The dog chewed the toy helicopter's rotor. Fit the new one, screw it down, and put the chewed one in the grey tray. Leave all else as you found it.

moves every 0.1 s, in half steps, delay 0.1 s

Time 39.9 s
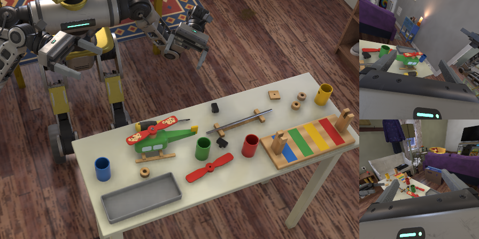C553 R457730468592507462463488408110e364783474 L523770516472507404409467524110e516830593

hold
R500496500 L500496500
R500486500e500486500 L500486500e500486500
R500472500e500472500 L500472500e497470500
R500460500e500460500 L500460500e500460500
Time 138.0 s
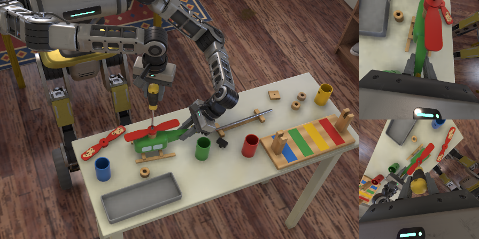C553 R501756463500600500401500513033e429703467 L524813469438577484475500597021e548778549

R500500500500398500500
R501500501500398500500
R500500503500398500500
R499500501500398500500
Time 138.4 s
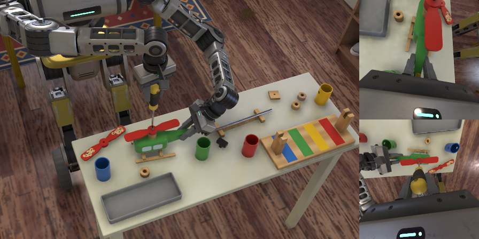C553 R501757463499600500420499439033e429706465 L524813469438577484475500597021e548778549

R500498500500396500500
R500500500501396499500
R499500501500398500500
R499498501500398500500
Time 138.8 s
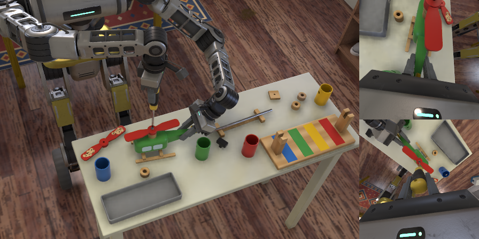C553 R500757463500600500487500401033e429709464 L524813469438577484475500597021e548778549

R500500500501398501500
R500500500500398500500
R499498501500398500500
R499498501500398500500
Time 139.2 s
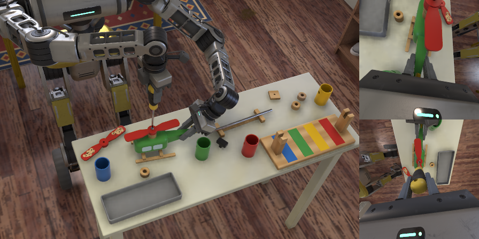C553 R500757463500600500561500421033e429711463 L524813469438577484475500597021e548778549

R500500500500398500500
R499500499500396500500
R499498499501396501500
R500500500501404501500
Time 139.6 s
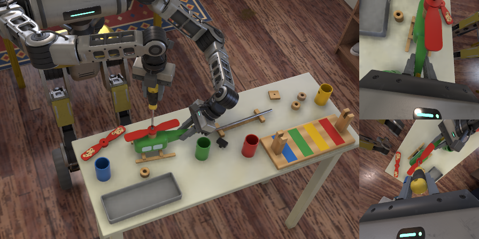C553 R500757463500600500599500487033e429713462 L524813469438577484475500597021e548778549

R501508501500442500500
R500512500500480500500
R499508499
hold
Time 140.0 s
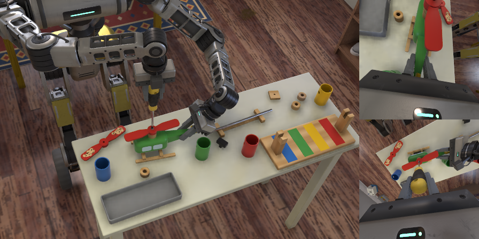C553 R500758463500600500597500523033e429714462 L524813469438577484475500597021e548778549

R499504501
hold
R499504501501508501500
R500504500501544501500e500492503
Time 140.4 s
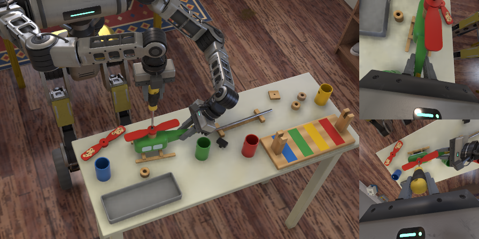C553 R500758463500600500597500523033e429715462 L524813469438577484475500597021e548778549

R500504500501584501500
R500504503500600500500
R500504503500604500500
R500504500500606500500
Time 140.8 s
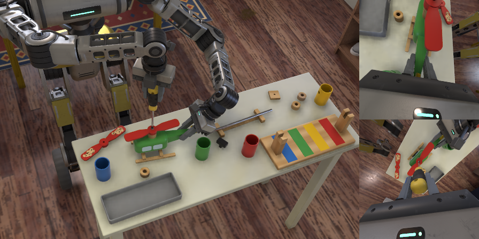C553 R500758463500600499593500463033e429713462 L524813469438577484475500597021e548777549

R500504500501604501500
R500504500500604500500
R501504501500604500500
R500504500500606500500
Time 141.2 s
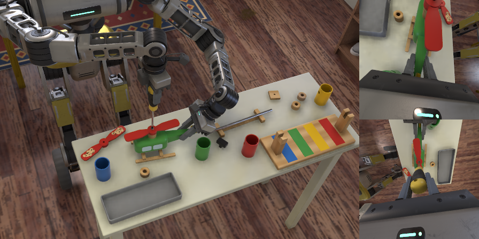C553 R500758463500600500540500408033e429711463 L524813469438577484475500597021e548777549

R500504500500606500500
R500504500500604500500
R501504499500604500500
R501504499500604500500
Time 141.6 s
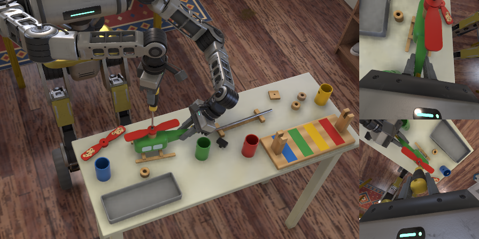C553 R500758463500600500463500407033e429709463 L524813469438577484475500597021e548777549

R500504500500606500500
R500504500500606500500e498484507
R500504500500604500500
R500504500500604500500
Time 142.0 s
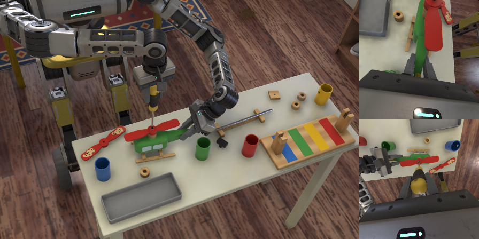C553 R500758463500600500408500461033e428706465 L524813469438577484475500597021e548777549

R500504500500604500500
R500504500500606500500
R500504500499606501500
R500504500499604501500
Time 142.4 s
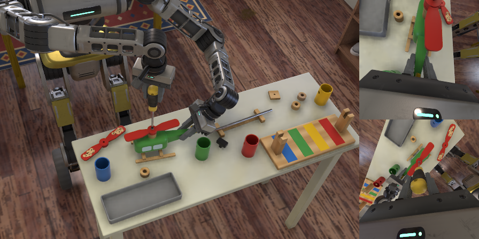C553 R500758463500600500407500537033e428703466 L524813469438577484475500597021e548777549

R500504500500604500500
R500504500500604500500
R500504500499598501500
R500496500499562501500
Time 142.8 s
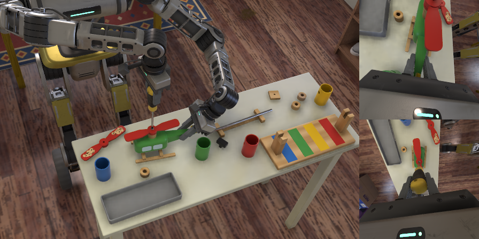C553 R500758463500600500460500591033e428700468 L524813469438577484475500597021e548777549

R500490500500516500500
R499488499500462500500
R500494500500418500500
R500498500500400500500
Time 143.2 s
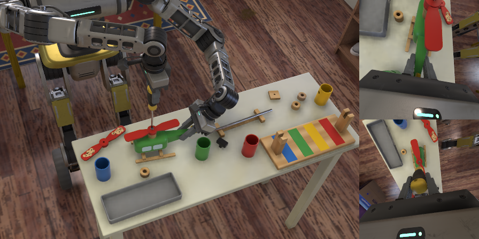C553 R500757463500600500455500590033e428699469 L524813469438577484475500597021e548777549

R500500500500398500500
R501500501500398500500
R501500501500398500500
R500498500500398500500
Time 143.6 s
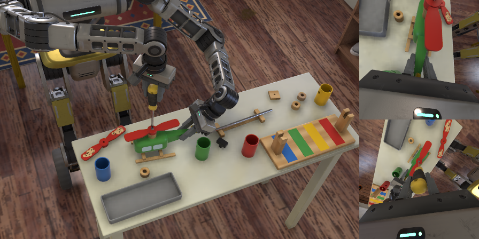C553 R500757463500600500405500532033e428702467 L524813469438577484475500597021e548777549

R500498500500398500500
R501500501500398500500
R501500501500398500500
R500500500500396500500
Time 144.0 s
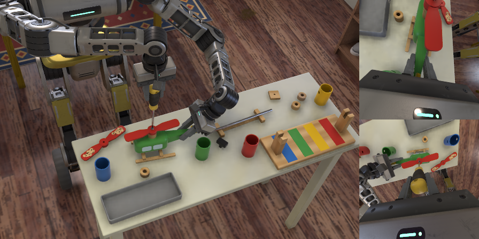C553 R501757463500600500410500456033e428706465 L524813469438577484475500597021e548777549

R500498500500396500500
R499500501500398500500
R499500501500398500500
R500498500500398500500
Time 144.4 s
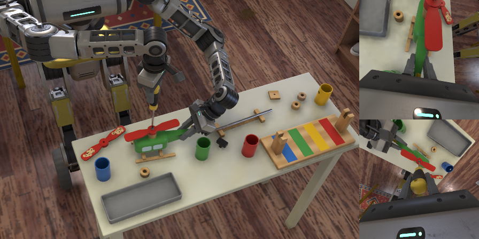C553 R500757463500600500468500405033e429708464 L524813469438577484475500597021e548777549

R500500500500398500500
R499500501501398501500
R499500501501398501500
R500500500500396500500
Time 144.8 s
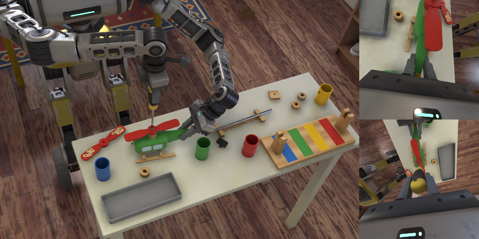C553 R500757463499600500544500410033e429711463 L524813469438577484475500597021e548777549

R500498500500396500500
R500498500500398500500
R500500500501398499500
R497500500500398500500
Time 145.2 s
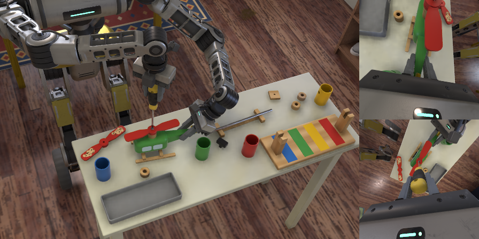C553 R500757463500600500595500468033e429713462 L524813469438577484475500597021e548777549

R499500499500404500500
R500506500500440500500
R500512500
R500508500
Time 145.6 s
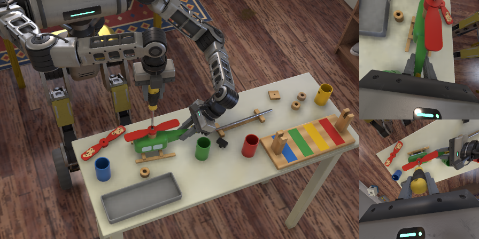C553 R500758463500600500597500523033e429715462 L524813469438577484475500597021e548777549

R499504501501500501500
hold
hold
R500504500501544501500e500492503
R500504500501588501500
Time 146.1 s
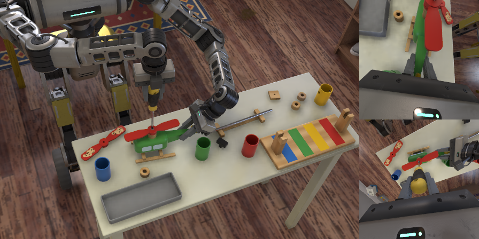C553 R500758463500600500598500519033e429715462 L524813469438577484475500597021e548777549

R500504503500602500500
R500504503500604500500
R501504501501606501500
R501504501501606501500
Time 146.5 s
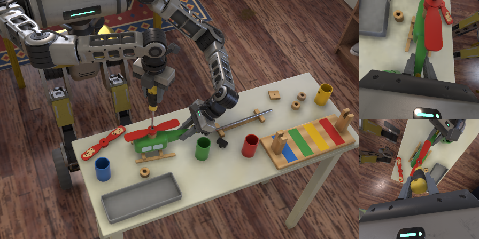C553 R500758463500600500584500446033e429713462 L524813469438577484475500597021e548777549

R501504501500604500500
R500504500500604500500
R500504500500604500500
R500504500500604500500
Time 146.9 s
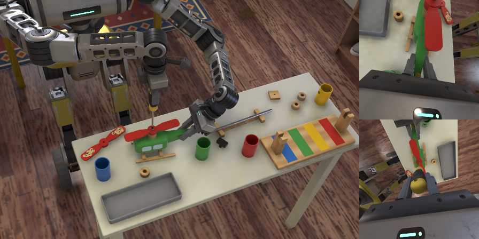C553 R500758463500600500521500402033e429711463 L524813469438577484475500597021e548777549

R500504500500606500500
R500504500500606500500
R500504500500604500500
R500504500500604500500
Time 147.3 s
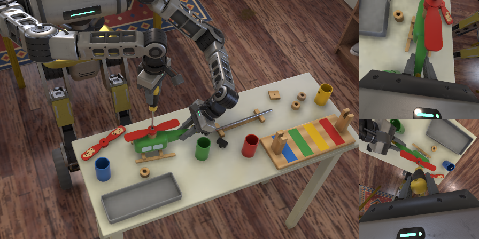C553 R500758463500600500446500416033e429709463 L524813469438577484475500597021e548777549

R500504500500606500500
R500504500500606500500e500482508
R500504500500604500500
R500504500500604500500
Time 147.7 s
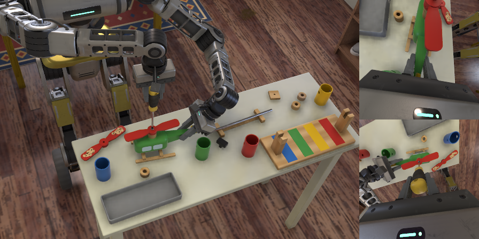C553 R500758463500600500402500479033e428706465 L524813469438577484475500597021e548777549

R500504500499604501500
R500504500499606501500
R500504500500606500500
R500504500500604500500
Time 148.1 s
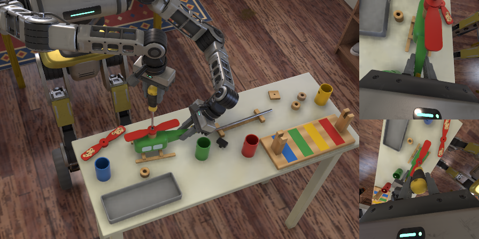C553 R500758463500600500416500555033e428703466 L524813469438577484475500597021e548777549

R500504500499604501500
R500504500499598501500
R500496500500562500500
R499490499500516500500
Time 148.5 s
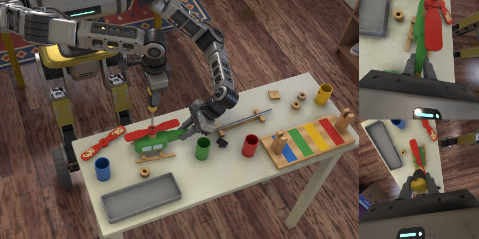C553 R500758463500600500473500596033e428700468 L524813469438577484475500597021e548777549

R500488500500462500500
R500494500500418500500
R500498500500400500500
R500500500500398500500
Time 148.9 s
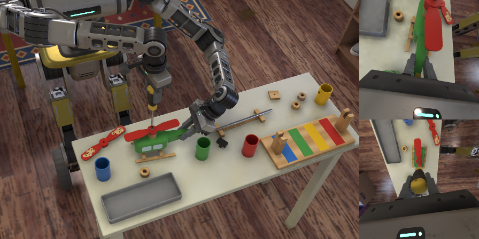C553 R500757463500600500439500579033e428700468 L524813469438577484475500597021e548777549

R501500501500398500500
R501500501500398500500
R500498500500398500500
R500500500500398500500
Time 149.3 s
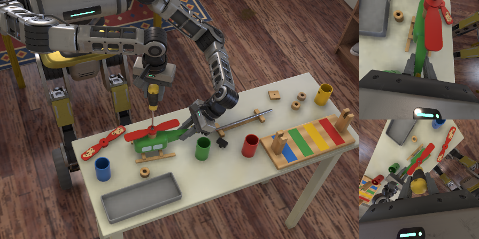C553 R500757463500600500401500513033e428704466 L524813469438577484475500597021e548777549

R500500500500398500500
R501500501500396500500
R500498500500396500500
R500498500500398500500
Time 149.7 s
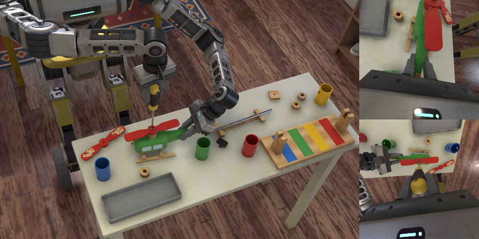C553 R501757463500600500421500439033e429707465 L524813469438577484475500597021e548777549

R499500501500398500500
R499500501500398500500
R500500500500398500500
R500502500501404501500
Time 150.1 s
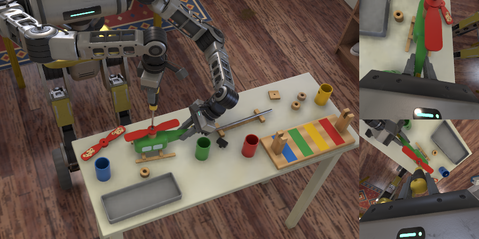C553 R500757463500600500487500401033e429709463 L524813469438577484475500597021e548777549

R500506500500440500500
R500512503
R499508501500498500500
R500504500
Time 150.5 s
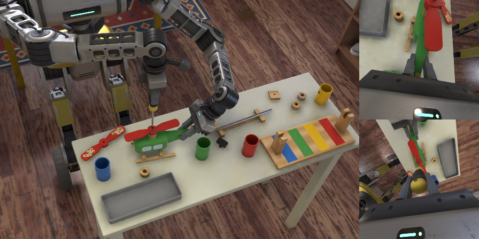C553 R500758463500600499523499403033e429711463 L524813469438577484475500597021e548777549

hold
hold
R500504500500538500500
R500504500500574500500
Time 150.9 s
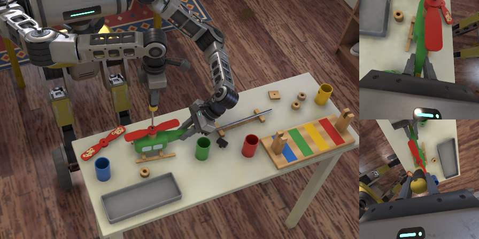C553 R500758463500600500519500402033e429711463 L524813469438577484475500597021e548777549

R500504500500588500500
R500504500500584500500
R500504500500552500500
R500504500500520500500
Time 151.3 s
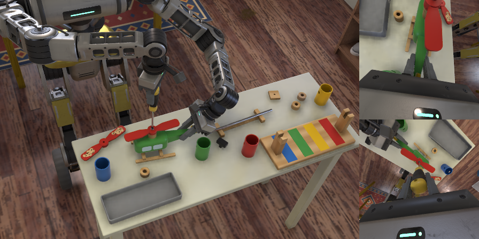C553 R500758463500600500461500408033e428710463 L524813469438577484475500597021e548777549

hold
hold
R500504500500530500500e500492503
R501504499500554500500
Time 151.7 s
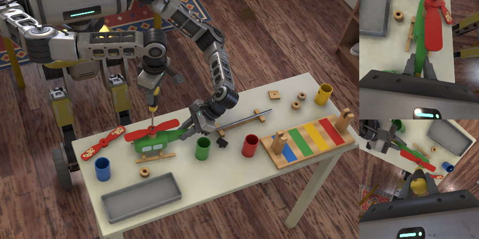C553 R500758463500600500455500411033e428710463 L524813469438577484475500597021e548777549

R500504500500540500500
hold
hold
hold
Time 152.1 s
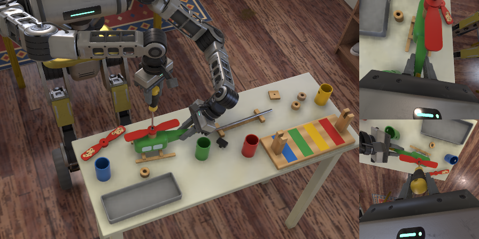C553 R500758463500600500436500423033e428708464 L524813469438577484475500597021e548777549

R501504499500530500500
R501504499500554500500
R500504500500540500500
hold
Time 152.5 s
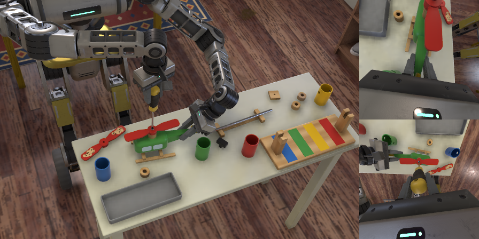C553 R500758463500600500420500440033e428708464 L524813469438577484475500597021e548777549

hold
R500504500500530500500
R500504500500556500500
R500504500500540500500
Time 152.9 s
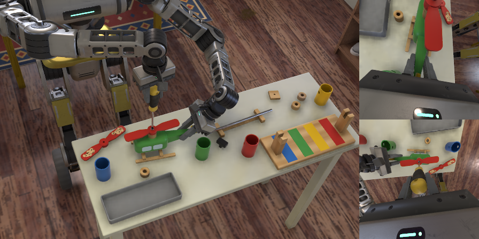C553 R500758463500600500411500455033e428707464 L524813469438577484475500597021e548777549

R500504500500514500500
hold
hold
R501504499500518500500
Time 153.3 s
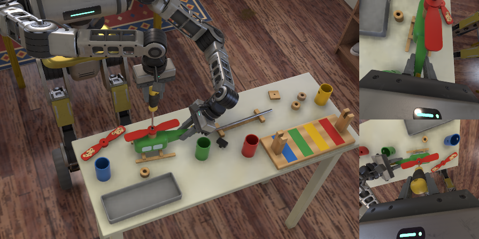C553 R500758463500600500406500465033e428706464 L524813469438577484475500597021e548777549

R501504499500532500500
R500504500500522500500
R500504500500508500500
hold
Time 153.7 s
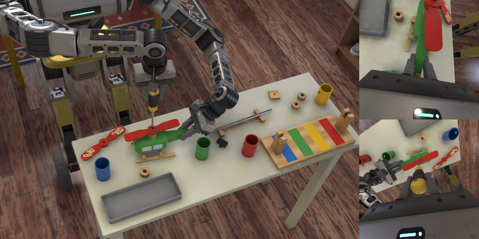C553 R500758463500600500402500478033e428706465 L524813469438577484475500597021e548777549

hold
R500504500500518500500
R500504500500532500500
R500504500500524500500
hold
